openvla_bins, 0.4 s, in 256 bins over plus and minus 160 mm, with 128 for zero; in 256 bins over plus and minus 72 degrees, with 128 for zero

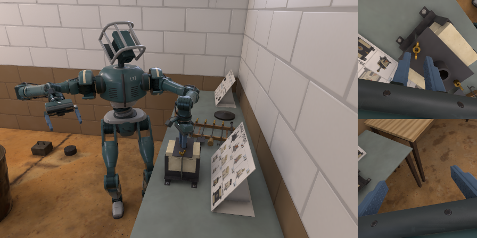R -506 22 1015, 49 79 -37, -80 24 -54, 110. L 18 118 1093, -4 89 45, -39 -43 81, 24. Base. Camera 826, 2 -90 -44

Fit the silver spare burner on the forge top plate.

185 143 171 130 93 114 223 125 101 139 114 93 134 55 128 128 128
